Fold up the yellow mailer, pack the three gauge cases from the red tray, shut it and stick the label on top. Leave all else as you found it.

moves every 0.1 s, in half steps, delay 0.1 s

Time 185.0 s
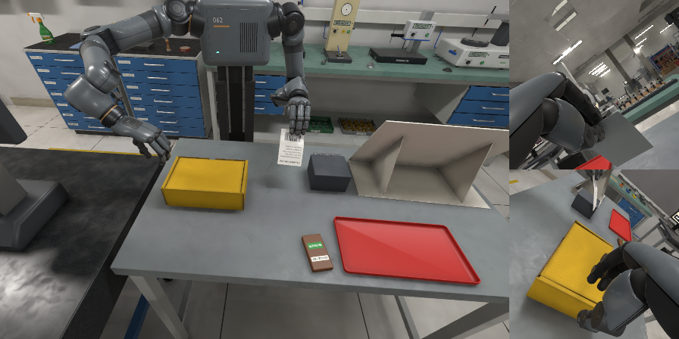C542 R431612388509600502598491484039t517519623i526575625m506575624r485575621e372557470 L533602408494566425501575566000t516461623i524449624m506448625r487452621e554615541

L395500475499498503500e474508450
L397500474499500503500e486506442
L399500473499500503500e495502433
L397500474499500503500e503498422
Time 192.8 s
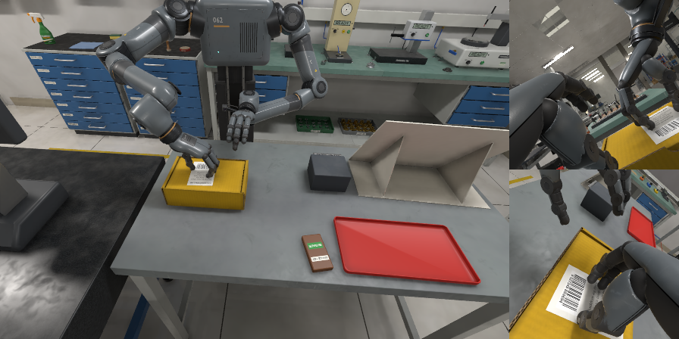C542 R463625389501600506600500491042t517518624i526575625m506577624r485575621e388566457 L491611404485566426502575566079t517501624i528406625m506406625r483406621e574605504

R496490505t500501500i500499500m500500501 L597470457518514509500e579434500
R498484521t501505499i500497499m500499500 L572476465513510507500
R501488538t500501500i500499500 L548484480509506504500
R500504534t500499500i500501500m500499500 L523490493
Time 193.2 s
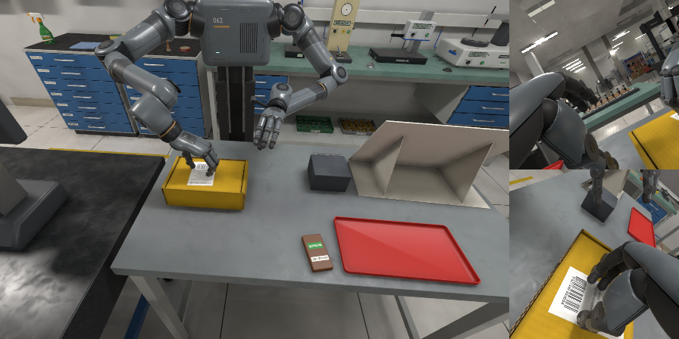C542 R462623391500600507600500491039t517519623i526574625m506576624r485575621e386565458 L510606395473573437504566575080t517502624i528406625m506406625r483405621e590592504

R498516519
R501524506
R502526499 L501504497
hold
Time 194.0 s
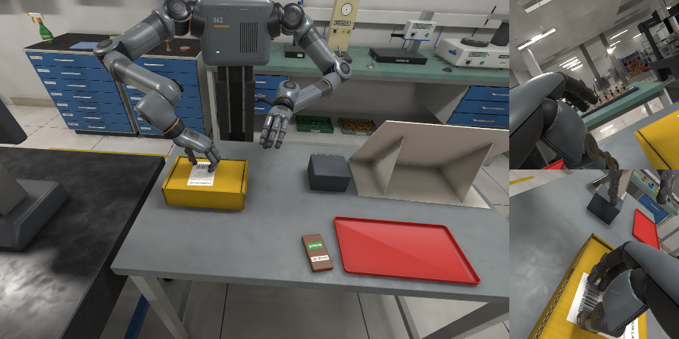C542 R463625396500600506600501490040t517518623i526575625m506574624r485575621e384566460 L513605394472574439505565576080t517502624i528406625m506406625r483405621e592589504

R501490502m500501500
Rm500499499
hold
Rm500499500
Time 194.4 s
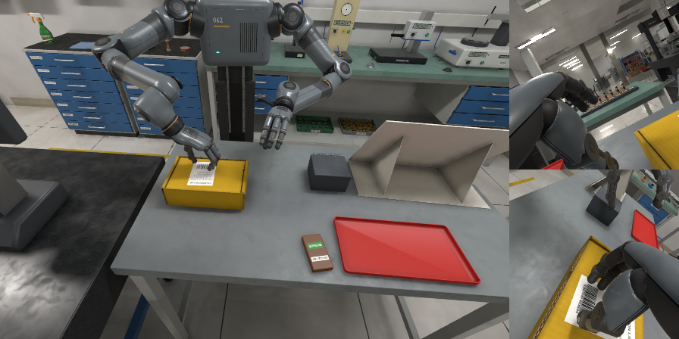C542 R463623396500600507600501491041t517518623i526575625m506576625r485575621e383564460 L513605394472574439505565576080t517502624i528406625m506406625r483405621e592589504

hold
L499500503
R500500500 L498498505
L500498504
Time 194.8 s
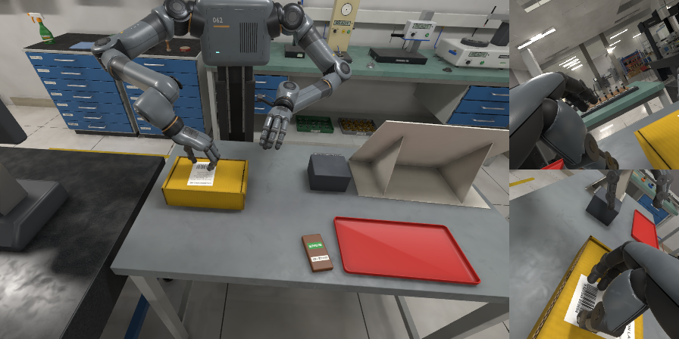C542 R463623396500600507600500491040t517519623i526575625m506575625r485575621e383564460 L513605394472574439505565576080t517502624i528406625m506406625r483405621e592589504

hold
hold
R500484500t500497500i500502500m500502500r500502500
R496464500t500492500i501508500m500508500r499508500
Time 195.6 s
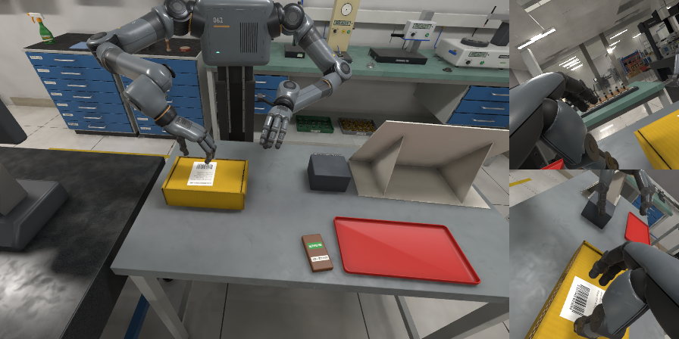C542 R458614395501600505599499488065t517507624i527588625m506588625r484588621e379560462 L513604395472574439505565576080t517502624i528406625m506406625r483405621e592589504

R396474495494514492500e449464553 L498500501
R403476496493512495500
R426480496494510496500
R453486497496506497500
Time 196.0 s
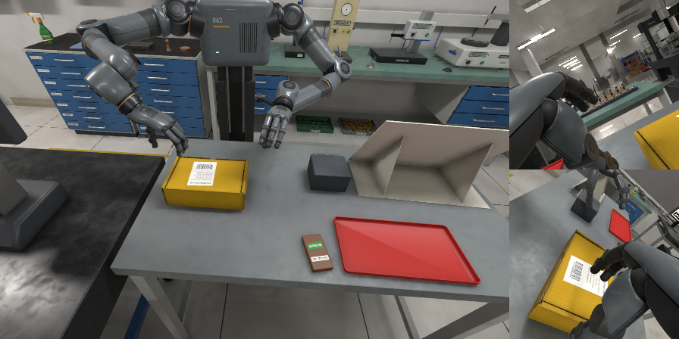C542 R437607394507600499598493479079t517499623i528594625m506594625r483595621e368553474 L513604395472574439505565576080t517502624i528406625m506406625r483405621e592589504

R479494498
R493500499
hold
hold
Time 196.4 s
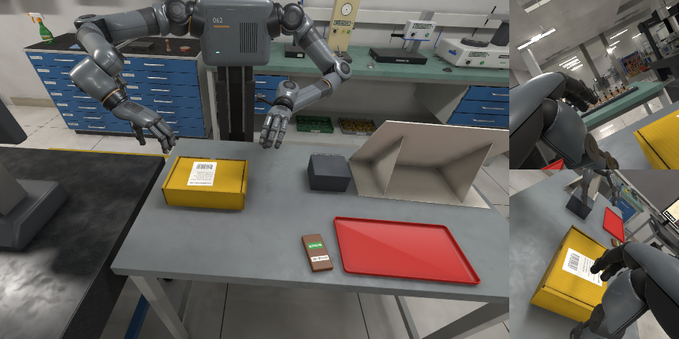C542 R430605394508600497597491477079t517499623i528594625m506594625r483595621e366551478 L513604395472574439505565576080t517502624i528406625m506406625r483405621e592589504

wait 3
R501500502
hold
R501498502
hold
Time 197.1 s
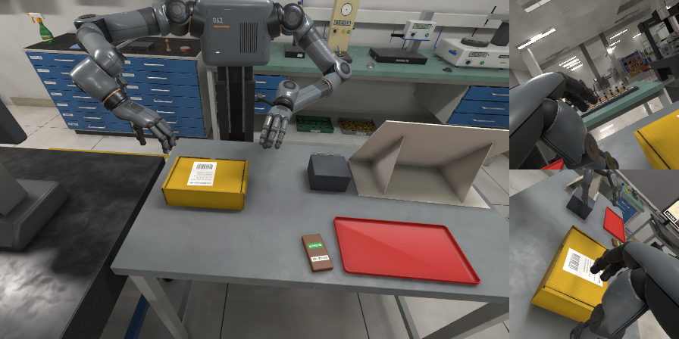C542 R430606394508600498597492477079t517499623i528594625m506594625r483595621e366551478 L513605395472574439505565576080t517502624i528406625m506406625r483405621e592589504

hold
hold
hold
hold
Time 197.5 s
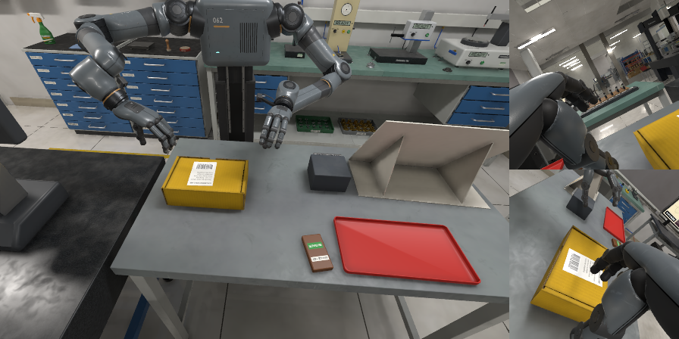C542 R431605394508600497597492477079t517499623i528594625m506594625r483595621e366550478 L513604395472574439505565576080t517502624i528406625m506406625r483405621e592589504

R500500500
hold
hold
hold
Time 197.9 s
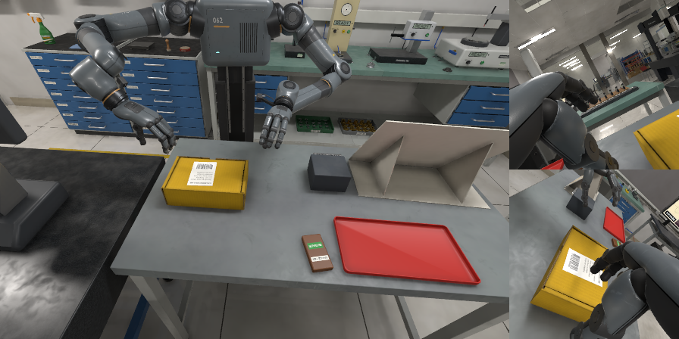C542 R431605394508600497597492477079t517499623i528594625m506594625r483595621e366550478 L513604395472574439505565576080t517502624i528406625m506406625r483405621e592589504

done
